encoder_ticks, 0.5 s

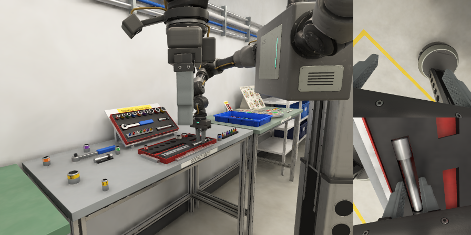R joints 80 49 -117 120 -62 -22 105, 370 -319 911, -1 0 -100, 80 -60 -1, 24. L joints 143 63 -138 117 -82 20 136, 411 470 1202, 0 0 -100, 0 -100 0, 110. Torso joints 881. Base. Camera 395 821 1255, 9 -98 -18, -100 -9 -2
2953,2601,718,3413,1339,1796,3238,24,3672,2765,483,3378,1117,2273,3594,110,881,0,0,2048

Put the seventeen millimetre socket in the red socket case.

3017,2632,732,3499,1275,1823,3301,24,3674,2765,484,3380,1116,2273,3595,110,881,0,0,2048
